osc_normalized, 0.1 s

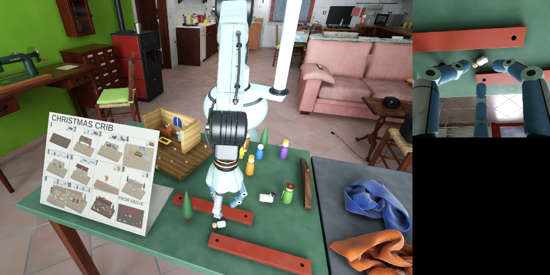R 538 259 82, -2 -1 -100, 33 94 -1, 40, tips 0 -28 147, 24 14 146, -24 14 146. Base. Camera 899 433 559, -71 -45 -54, -54 84 0

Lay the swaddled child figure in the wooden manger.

[0.007, 0.016, -0.058, -0.004, -0.004, 0.021, 0.44, 0.000, 0.000, 0.000, 0.000, 0.000, 0.000, 0.000, 0.000, 0.000, 0.000, 0.000, 0.000]
